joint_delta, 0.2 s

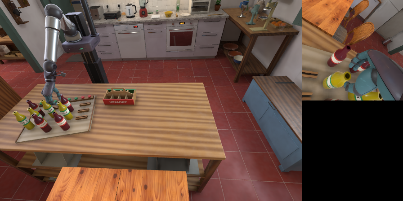R joints -23 59 -21 82 26 6 1, 692 85 207, 0 -1 -100, 99 -14 0, 38, tips 15 20 124, 24 73 125, 7 73 125, -10 40 66, -21 39 59. Torso joints 894. Base. Camera 1362 845 860, -71 -10 -69, -7 100 -7

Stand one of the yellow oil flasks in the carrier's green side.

R500507502498501495501499t500500500i500500500m500500500r500499500l500500500 B500500500
